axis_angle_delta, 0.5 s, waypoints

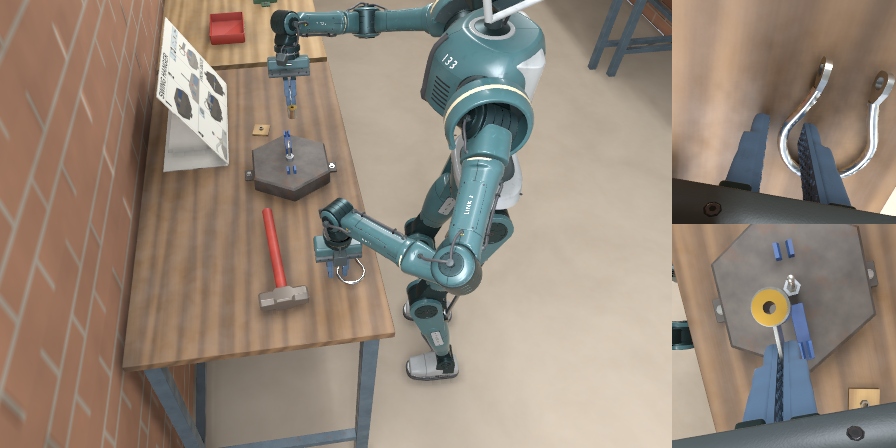R 505 -127 200, -4 34 -94, 99 17 1, 2. L 361 317 12, 0 0 -100, -98 -18 0, 24. Base. Camera 334 1164 1138, 2 -67 -75, -100 -3 0

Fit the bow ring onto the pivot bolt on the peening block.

right position: 0.0 0.0 0.0; gripper: 0.0
left position: 0.0 0.0 -0.2; rotation: -0.05 -1.00 -0.07 0.1; gripper: 0.0
